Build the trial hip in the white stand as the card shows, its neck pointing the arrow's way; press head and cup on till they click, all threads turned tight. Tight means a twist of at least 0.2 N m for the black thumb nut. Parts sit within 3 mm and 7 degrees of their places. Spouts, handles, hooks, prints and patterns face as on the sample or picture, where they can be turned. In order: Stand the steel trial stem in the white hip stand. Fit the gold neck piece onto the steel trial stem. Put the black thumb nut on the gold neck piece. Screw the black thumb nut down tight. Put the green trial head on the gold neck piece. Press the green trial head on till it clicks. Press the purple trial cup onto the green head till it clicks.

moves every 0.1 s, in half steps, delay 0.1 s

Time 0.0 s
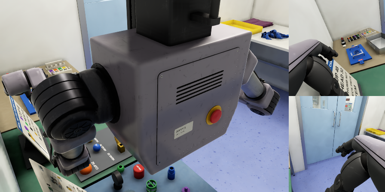C531 R527620532452582530521477595096t515488623i526605624m505606625r484606622l460602603e608622453 L378631481502592540568528432096t515512623i526395624m505394625r484394622l460398603e444636398

hold
B501498500
B503494500
B505489500
B508482500
B511476500
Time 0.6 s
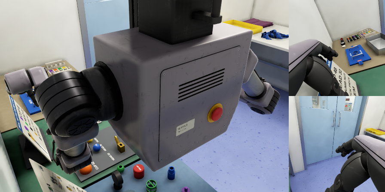C531 R529620535452582531521477595096t515488623i526605624m505606625r484606622l460602603e609622455 L380631484502592540568528432096t515512623i526395624m505394625r484394622l460398603e445636400

B514470500
B517465500
B519460500
B521455501
B523451501
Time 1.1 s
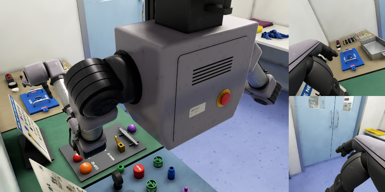C531 R538620552452582531521477595096t515488623i526605624m505606625r484606622l460602603e618622471 L390631501502592540568528432096t515512623i526395624m505394625r484394622l460398603e454636416

B526447500
B527444500
B528442500
B529439501
B530436500
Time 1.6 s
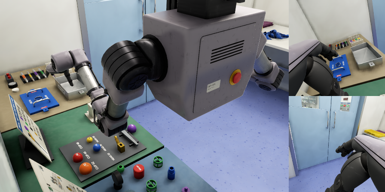C531 R554620581452582530521477595096t515488623i526605624m505606625r484606622l460602603e633622499 L406631530502592540568528432096t515512623i526395624m505394625r484394622l460398603e470636443

B531433500
B532432500
B532433501
B532433501
B531434500
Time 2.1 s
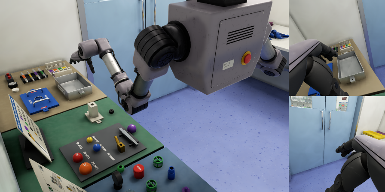C531 R573620616452582530521477595096t515488623i526605624m505606625r484606622l460602603e653622533 L425631564502592540568528433096t515512623i526395624m505394625r484394622l460398603e489636477

B531435500
B530437500
B529438501
B528440501
B527443500
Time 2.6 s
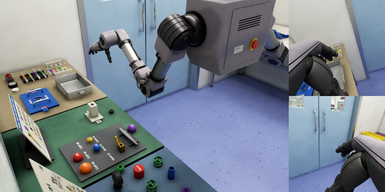C531 R592620648452582530521477595096t515488623i526605624m505606625r484606622l460602603e671622566 L443631597502592540568528433096t515512623i526395624m505394625r484394622l460398603e508636510

B525447500
B523452500
B521455501
B519461500
B516467500
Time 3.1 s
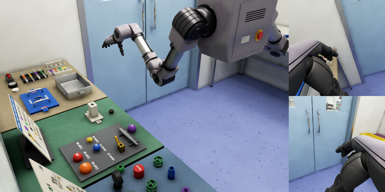C531 R606620674452582530521477595096t515488623i526605624m505606625r484606622l460602603e686622593 L458631623502592540569528433096t515512623i526395624m505394625r484394622l460398603e523636537

B513472500
B511477500
B508482500
B506488500
B503494500
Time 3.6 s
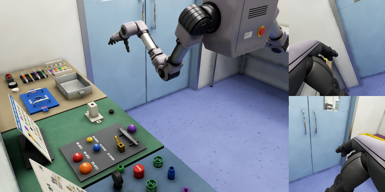C531 R613620687452582530521477595096t515488623i526605624m505606625r484606622l460602603e694622607 L465631635502592540569528433096t515512623i526395624m505394625r484394622l460398603e530636551

B501499502
B499500508
B499500515
B500500522
B501500529
